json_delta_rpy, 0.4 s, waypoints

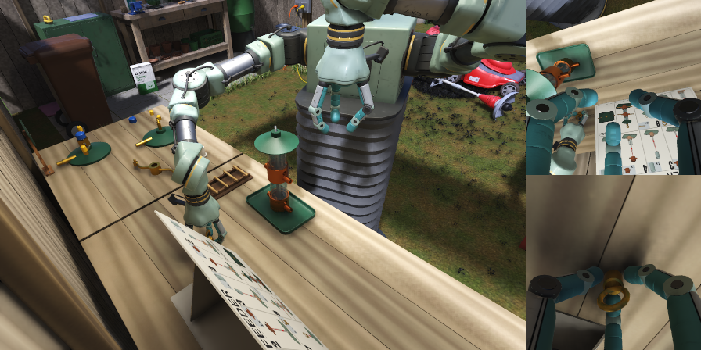R 597 -223 19, 0 0 -100, -89 46 0, 27, tips 0 -21 146, 19 11 147, -19 11 147. L 456 67 361, 1 0 -100, 9 100 0, 39, tips 0 28 146, 24 -14 147, -24 -14 146. Base. Camera 1000 211 663, -68 -41 -61, -47 88 -7

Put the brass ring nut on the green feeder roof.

{"right": {"position": {"x": 0.0, "y": -0.1, "z": 0.2}, "grip": 0.02, "thumb": {"thumb_x": 0.0, "thumb_y": 4.7, "thumb_z": 0.1}, "index": {"index_x": -8.4, "index_y": -4.4, "index_z": 0.1}, "middle": {"middle_x": 7.7, "middle_y": -4.5, "middle_z": 0.1}}, "left": {"position": {"x": -0.1, "y": 0.1, "z": 0.0}, "thumb": {"thumb_x": 0.0, "thumb_y": -0.5, "thumb_z": -0.1}, "index": {"index_x": -0.1, "index_y": 0.2, "index_z": 0.0}, "middle": {"middle_x": -0.5, "middle_y": -0.8, "middle_z": 0.0}}, "base": {"forward": -0.1, "left": -0.1, "turn_left": 0.0}}
